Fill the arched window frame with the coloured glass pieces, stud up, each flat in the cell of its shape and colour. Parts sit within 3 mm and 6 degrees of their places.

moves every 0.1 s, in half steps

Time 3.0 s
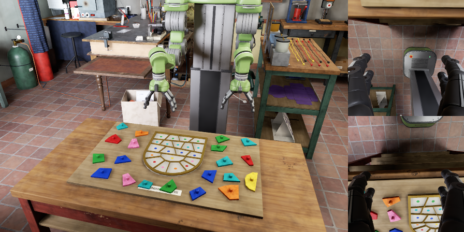C529 R476651545500600500597500474126t518426647i518574647m482574647r482426647e491610617 L572651541500600500403500526126t518574647i518426647m482426647r482574647e590615611

R501498502 L501498502
B503498503
B511493510
L498500501 B522486521
R494504496 B532479531
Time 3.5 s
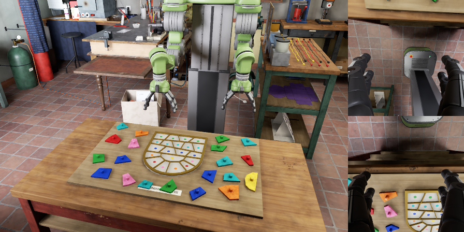C529 R476650538500600500598500479126t518426647i518574647m482574647r482426647e488610612 L573651538500600500402500522126t518574647i518426647m482426647r482574647e588615609

B541474538
B548470544
B552468548
B553467551
B553468550
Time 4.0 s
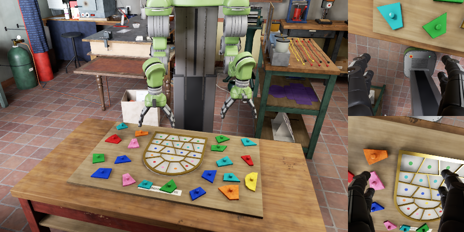C529 R474652502500600500600500496126t518426647i518574647m482574647r482426647e475610580 L569651520500600500400500504126t518574647i518426647m482426647r482574647e573615594

B550469547
B544473541
B536478534
B527483526
B516489516
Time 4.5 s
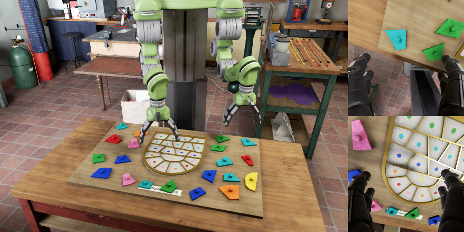C529 R478652476500600501600500509126t518426647i518574647m482574647r482426647e468610551 L570652506500600501400500491126t518574647i518426647m482426647r482574647e563615580

hold
hold
hold
hold
hold
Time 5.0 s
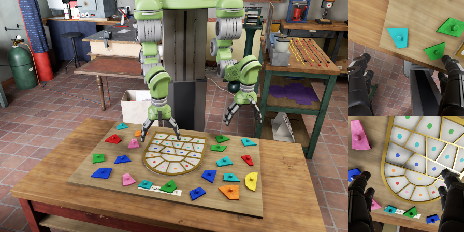C529 R479651477500600500600500510126t518426647i518574647m482574647r482426647e468610550 L571651507500600500400500490126t518574647i518426647m482426647r482574647e563615579

hold
hold
hold
hold
hold
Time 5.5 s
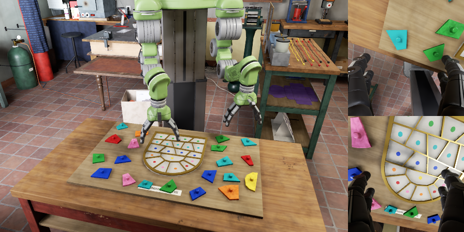C529 R478651476500600500600500510126t518426647i518574647m482574647r482426647e468610549 L570651506500600500400500490126t518574647i518426647m482426647r482574647e563615578

R496500497t500503500i500497500m500497500r500503500 L515498495500504500500t500497500i500504500m500504500r500497500
R492504488t500509500i500491500m500491500r500509500 L534500484500508500500t500491500i500509500m500509500r500491500
R485508478t500512500i500488500m500488500r500512500 L562500471500514500500t500488500i500512500m500512500r500488500
R480510472t500510500i500489500m500489500r500511500 L589500463500522500500t500490500i500511500m500511500r500489500
R478510468t500507500i500489500m500489500r500511500 L602498463500526500500t500493500i500511500m500511500r500489500
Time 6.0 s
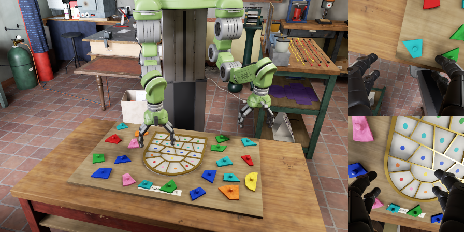C529 R475653471500600501600500510105t518439647i518560647m482560647r482440647e467610545 L586652499499600501400499504105t518561647i518440647m482440647r482560647e566615570

R475510465t500505500i500489500m500489500r500511500 L604498471499526498500t500494500i500511500m500511500r500489500e535494453
R473510466t500505500i500489500m500489500r500511500 L599498480497528499500t500495500i500511500m500511500r500489500e536488463
R473510466498498501500t500506500i500489500m500489500r500511500 L594498489497528499500t500494500i500511500m500511500r500489500e537488470
R473510466t500507500i500489500m500489500r500511500 L590496498499528498500t500493500i500511500m500511500r500489500e535488475
R475510465t500508500i500489500m500489500r500511500e496498482 L584498505499528498500t500492500i500511500m500511500r500489500e535492481
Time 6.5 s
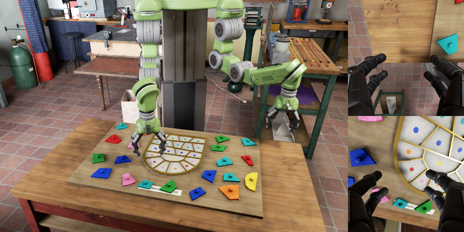C529 R468657460500600500599500511078t518449647i518543647m482543647r482457647e465610537 L612651495499600501404499529078t518551647i518457647m482457647r482544647e577612560

R474512464t500509500i500489500m500489500r500511500e491494467 L579498514499528498500t500491500i500512500m500512500r500488500e532490489
R474512464t500509500i500488500m500488500r500512500e489494463 L575498522499528498500t500491500i500512500m500512500r500488500e528490498
R472510464t500509500i500488500m500488500r500512500e495496480 L569498534499528498500t500491500i500512500m500512500r500488500e525496506
R473510466t500510500i500487500m500487500r500513500e495496485 L562498542499526498500t500491500i500513500m500513500r500488500e521500512
R473510466499498498500t500512499i500494499m500494499r500506499 L557498551499526498500t500488500i500506500m500506500r500494500
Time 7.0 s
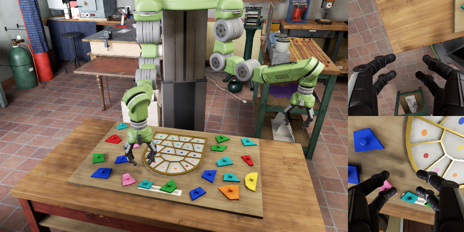C529 R461660450500600500599500511046t518464647i518526647m482526647r482474647e463608528 L631652503499600500415499553046t518536647i518475647m482475647r482526647e584610560

R472510464t500512499i500494499m500494499r500506499 L554498559499528498500t500488500i500506500m500506500r500494500
R474510464t500512500 L545500563500526500500t500487500r500496500
R474508464498500501500t500503499i500493498m500493498r500507498 L537498564500524500500t500496499i500509498m500509498r500491498
R472504464t500512496i500478492m500478492r500522492 L526498552500518500500t500487495i500522492m500522492r500478492
R473500466t500503500i500500501m500500501r500500501 L514498535502510499500t500497499i500503499m500503499r500497499e498494514
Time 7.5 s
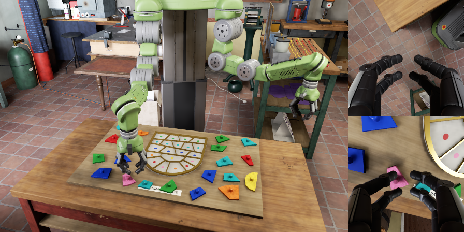C529 R454663440500600501599500511015t518480644i518511643m482511643r482489643e459604517 L642652517499600500428500570013t518519644i518490643m482490643r482510643e587612566

R474504468t500509498i500492498m500492498r500508498 L505498515t500490498i500509497m500509497r500491497
R477508469498498501500t500498502i500511504m500511504r500489504 Lt500503503i500488504m500488504r500512504
R483514477 L498500501500500500500t500503502
R490514487
R496508497 Lr500504501
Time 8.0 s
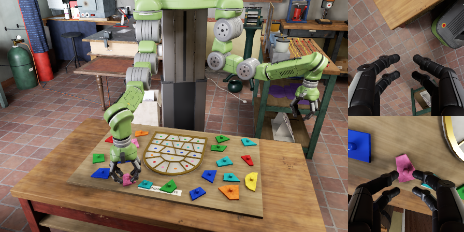C529 R449666433500600501599500512025t518480646i518520646m482520646r482480646e457600510 L642652518499600500429499570024t518520647i518480647m482480647r482520647e587611567

Lt500501500
hold
hold
R499500503
hold
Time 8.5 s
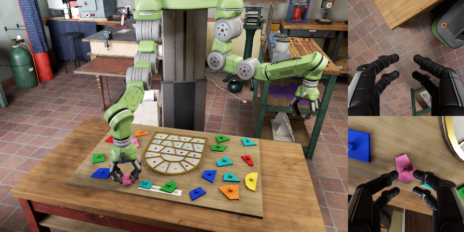C529 R449666433500600500599500512026t518479646i518521647m482521647r482479647e457600510 L642652518499600500429499570026t518521647i518479647m482479647r482521647e587611567

hold
R497498504
hold
hold
hold
R501508502t500504500i500495500m500495500r500505500
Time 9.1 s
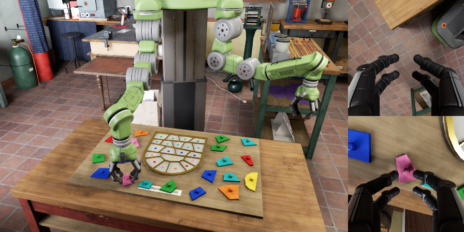C529 R449666433500600500599500512026t518479646i518521647m482521647r482479647e456600510 L642652518499600500429499570026t518521647i518479647m482479647r482521647e587611567

R500516500
R500516500t500504500i500495500m500495500r500505500
R501510502t500504500i500495500m500495500r500505500
Rt500504500i500495500m500495500r500505500
R499500503t500504500i500495500m500495500r500505500
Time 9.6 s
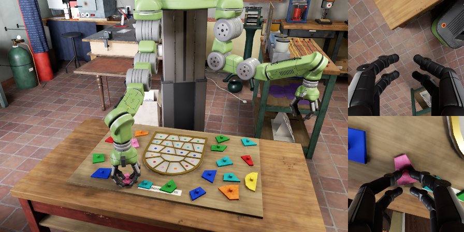C529 R449669433500600500599500512012t518486646i518514647m482514647r482486647e457602510 L642652518499600500429499570026t518521647i518479647m482479647r482521647e587611567

Rt500502500i500496500m500496500r500504500
Rt500504498i500493497m500494497r500506497
Rt500509496i500486493m500487494r500513494
R499498503t500513494i500481490m500483491r500517491
R499484503i500482491m500487493r500513493
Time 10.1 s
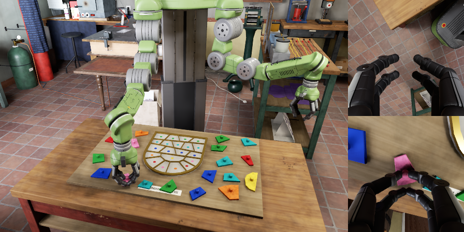C529 R449669433500600500599500512008t518487646i518511646m482506644r482494644e457602510 L642652518499600500429499570026t518521647i518479647m482479647r482521647e587611567

R502470504t500514495i500482492m500487494r500513494
R513462509500496500500t500514494m500487494r500513494
R530464517500490500500
R560472529500482500500
R588482541500474500500
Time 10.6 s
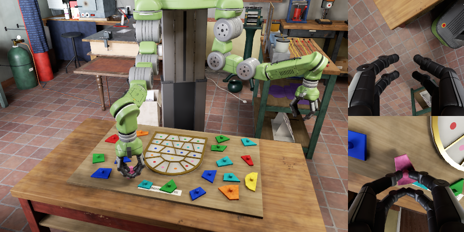C529 R456661436500600499598500520008t518488646i518511646m482505644r482494644e460601514 L642651518499600500429499570026t518521647i518479647m482479647r482521647e587611567

R604492546500470500500
R611496549502468499500
R611500549502468499500
R610500550502468499500
R608500551502466499500
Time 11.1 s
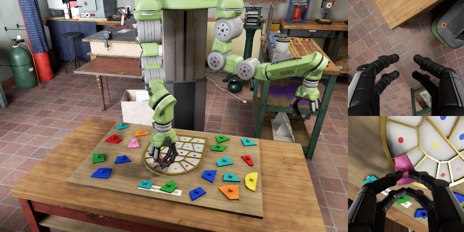C529 R486660448499600499588501548008t518488646i518511646m482505644r482494644e473607524 L642652518499600500429499570026t518521647i518479647m482479647r482521647e587611567

R608500551502466499500
R605506550500468500500
R596512545499472498500
R569518534501480497500
R538516520501488497500
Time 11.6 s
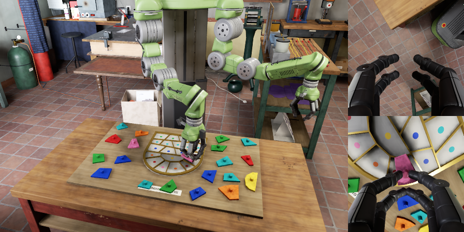C529 R512663459500600499573501569008t518488646i518511646m482506644r482495644e483610531 L643652518499600500429499570026t518521647i518479647m482479647r482521647e587611567

R515508508 L496498502
R502502504
hold
hold
hold
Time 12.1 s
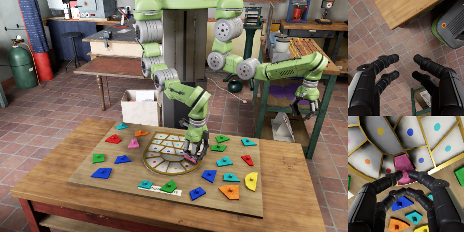C529 R515664461500600500570500571008t518488646i518511646m482506644r482494644e484610532 L642652518499600500429499570026t518521647i518479647m482479647r482521647e587611567

hold
hold
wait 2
R496500502500496500500
R496506502500494500500
R496512502
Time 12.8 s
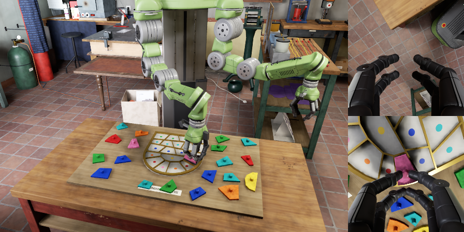C529 R515666461500600500568500573008t518488646i518511646m482506644r482494644e484611532 L642652518499600500429499570026t518521647i518479647m482479647r482521647e587611567

R498514501
R498510501
R498508501
hold
hold
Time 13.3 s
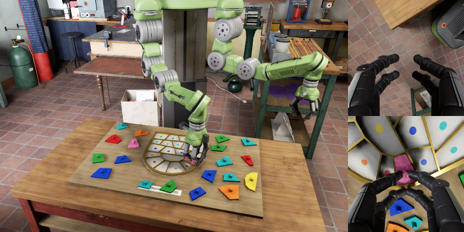C529 R515668461500600500568500573008t518488646i518512646m482506644r482494644e484612532 L642652518499600500429499570026t518521647i518479647m482479647r482521647e587611567

hold
Rt500510496i500486494m500490495r500510495
Rt500503499i500495499m500497499r500503499
R497496504t500499500i500501500m500501500r500499500
Rt500499500i500501500m500501500r500499500
Rt500498500i500502500m500502500r500498500
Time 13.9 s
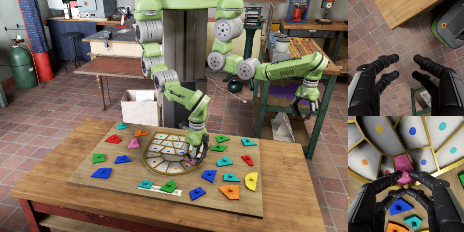C529 R515668461500600500568500573012t518486647i518513647m482507644r482493644e484612532 L642652518499600500429499570026t518521647i518479647m482479647r482521647e587611567

R498496501t500498500m500502500r500498500
R498486501t500495499i500505499m500507500r500493500
R501474502t500495499i500506499m500510501r500490501
R512472503t500496500i500506500m500510502r500490502
R531478501m500507502r500493502
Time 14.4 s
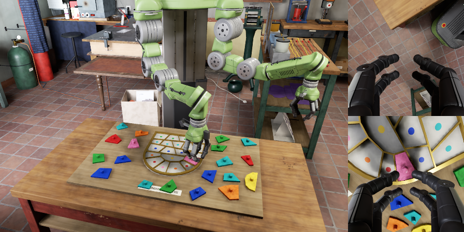C529 R516664461500600500568500573023t518480646i518519646m482516645r482484645e485610531 L642652518499600500429499570026t518521647i518479647m482479647r482521647e587611567

R566488500t500499501m500504501r500496501
R597496499e556472474
R612504498
R608508500m500501500r500499500
R580512500
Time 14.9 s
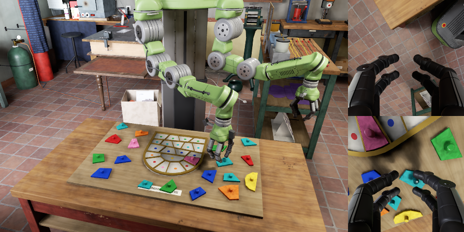C529 R541664460499600500568500573026t518479647i518521647m482520646r482480646e499603525 L643652518499600500429499570026t518521647i518479647m482479647r482521647e587611567

R547514500
R519510502
hold
hold
hold
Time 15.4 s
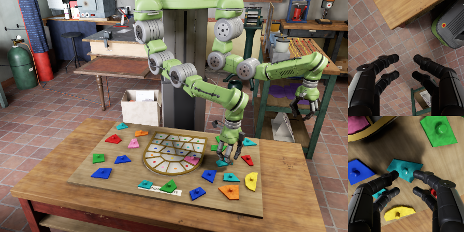C529 R548666460500600500568500573026t518479647i518521647m482521646r482479646e503602523 L642652518499600500429499570026t518521647i518479647m482479647r482521647e587611567

R498508501t500503500i500497500m500498500r500502500
R497516499t500505500i500495500m500495500r500505500
R497516499t500505500i500495500
R496510502t500505500i500495500m500495500r500505500
R496504502t500505500i500495500m500495500r500505500
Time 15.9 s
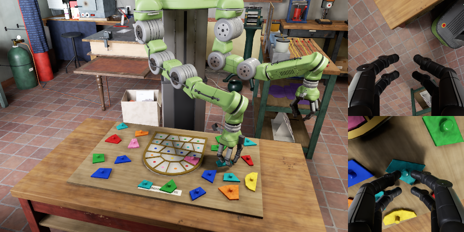C529 R548669459500600500568500573015t518485647i518516647m482516646r482484646e503603523 L643652518499600500429499570026t518521647i518479647m482479647r482521647e587611567

Rt500505500i500495500m500495500r500505500
Rt500501500i500498500m500495500r500505500
Rt500504498i500494497m500496498r500504498
Rt500509496i500487494m500490495r500510495
R497496504t500514494i500481491m500485492r500516492
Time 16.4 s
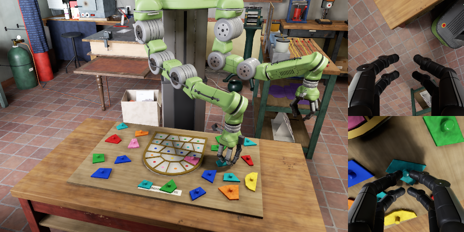C529 R548669459500600500568500573009t518488647i518513646m482508644r482492644e503603523 L643652518499600500429499570026t518521647i518479647m482479647r482521647e587611567

R497484504t500514493i500481491m500487493
R495470504500498500500i500480491m500488494r500512494
R491462509500492500500t500514494
R484464518500482500500t500513494
R472472535500466500500
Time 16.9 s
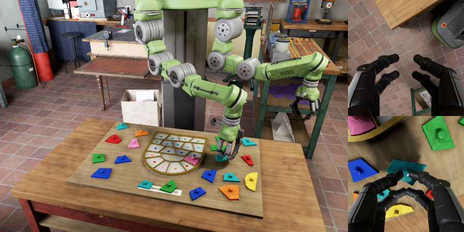C529 R546663461500600500563500577008t518489646i518513646m482506643r482495643e502602525 L643652518499600500429499570026t518521647i518479647m482479647r482521647e587611567

R461482549500450500500
R454492557501440502500
R449496561501434502500
R447498562501434502500
R447500562501436502500
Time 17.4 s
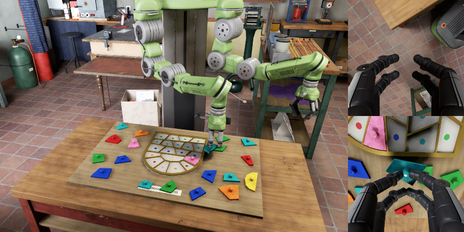C529 R534660476501600499513501599008t518489646i518513646m482506643r482495643e491608540 L642652518499600500429499570026t518521647i518479647m482479647r482521647e587611567

R449508561503438501500
R453516555503442501500
R464520541501456502500
R477518526501474502500
R488510512500488500500
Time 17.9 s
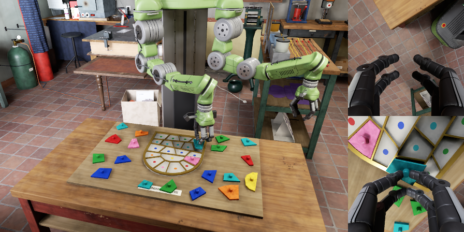C529 R524664488500600500469500595008t518489646i518513646m482506643r482495643e482611552 L642652518499600500429499570026t518521647i518479647m482479647r482521647e587611567

R495502504500496500500
hold
hold
R498504501
R501508502500498500500
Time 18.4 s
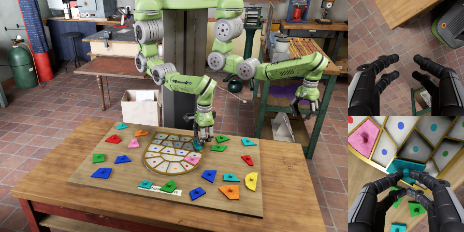C529 R524665488500600500468500595008t518489646i518513646m482506643r482495643e481611552 L643652518499600500429499570026t518521647i518479647m482479647r482521647e587611567

R501512502
R498514501
R498512501
R498510501
hold
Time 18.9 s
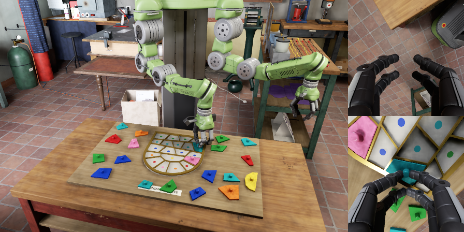C529 R524668488500600500467500594008t518489646i518513646m482506643r482495643e482613552 L642652518499600500429499570026t518521647i518479647m482479647r482521647e587611567

R497500504
R497500504
hold
Rt500510496i500484494m500491496r500509496
Rt500503499i500495498m500497499r500503499
R498498501t500499500i500501500m500501500r500499500
Rt500499500i500501500m500501500r500499500
Rt500498500i500501500m500502500r500498500
Rt500498500i500502500m500502500r500498500
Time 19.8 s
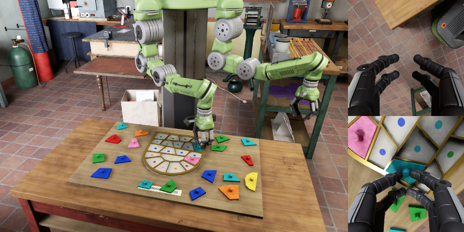C529 R524668488500600500467500594012t518487647i518515647m482508644r482492644e482613552 L642652518499600500429499570026t518521647i518479647m482479647r482521647e587611567

R497496504t500494500i500506500m500506501r500494501
R497484504t500493500i500507500m500509502r500490502
R499472503500498500500i500504500m500509502r500490502
R507472501m500507502r500492502
R521478501500496500500m500505501
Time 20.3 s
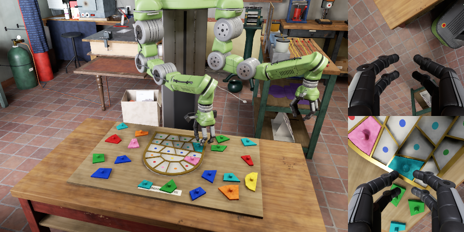C529 R526663488500600500466500594025t518479647i518521647m482518646r482481646e482611552 L642652518499600500429499570026t518521647i518479647m482479647r482521647e587611567

R543488502500490500500
R563496502500484500500
R572504502500482500500r500499500
R568510504499484498500
R550514503499488498500
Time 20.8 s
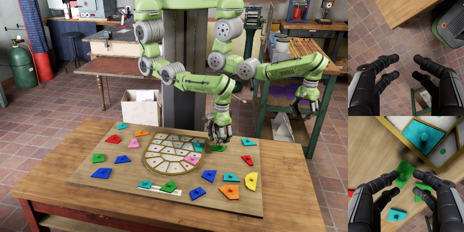C529 R543664488499600500453500588026t518479647i518521647m482521646r482479647e492609547 L643652518499600500429499570026t518521647i518479647m482479647r482521647e587611567

R528514502499494498500
R510508502499498498500
hold
hold
hold
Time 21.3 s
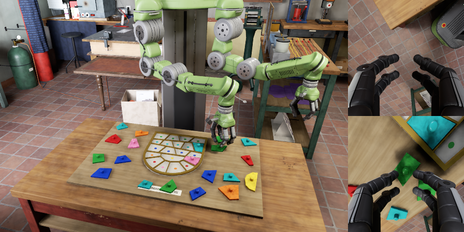C529 R545666488500600500451500587026t518479647i518521647m482521646r482479647e494609546 L642652518499600500429499570026t518521647i518479647m482479647r482521647e587611567

R499510503t500503500i500497500m500498500r500503500
R499518503t500505500i500495500m500495500r500505500
R499516503t500505500i500495500r500505500
R496510502t500505500i500495500m500495500r500505500
R496504502t500505500i500495500m500495500r500505500
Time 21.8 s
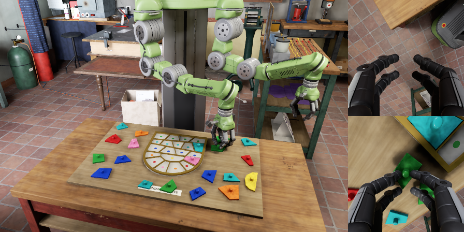C529 R546669488500600500451500587015t518485647i518516647m482516646r482484647e494611546 L643652518499600500429499570026t518521647i518479647m482479647r482521647e587611567

Rt500505500i500495500m500495500r500505500
Rt500501500i500498500m500495500r500505500
Rt500505498i500493497m500495498r500506497
Rt500510495i500486493m500489494r500512494
R498498501t500514493i500480490m500484491r500516491
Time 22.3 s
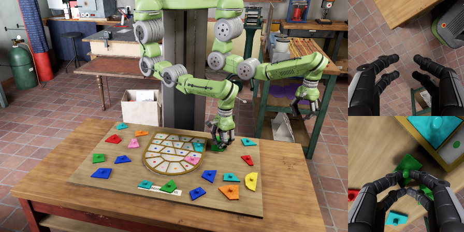C529 R546669488500600500451500587009t518488647i518513646m482507644r482493644e494611546 L643652518499600500429499570026t518521647i518479647m482479647r482521647e587611567

R498486501i500481491m500487493
R497472504t500514494i500480491r500512494
R496464502500510500500
R495464503500522500500
R490470502500544500500
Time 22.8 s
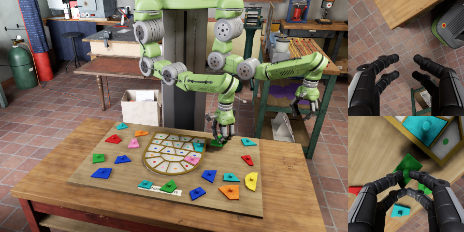C529 R545662488500600500462500593008t518489646i518512646m482506643r482495643e494608546 L642652518499600500429499570026t518521647i518479647m482479647r482521647e587611567

R485480501500564500500
R482488500500576500500
R480496500500580500500
R477500502500582500500
R475500503500582500500
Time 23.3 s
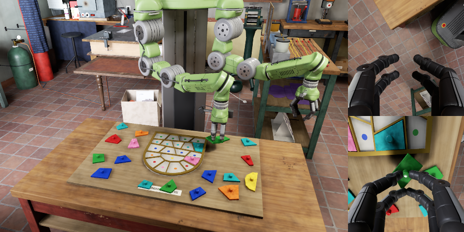C529 R540660488500600500534500594008t518489646i518512646m482506643r482495643e491612547 L642652518499600500429499570026t518521647i518479647m482479647r482521647e587611567

R474498501500582500500e488510503
R473498504500582500500
R471498505500582500500
R468500506503582501500
R468498506500580500500
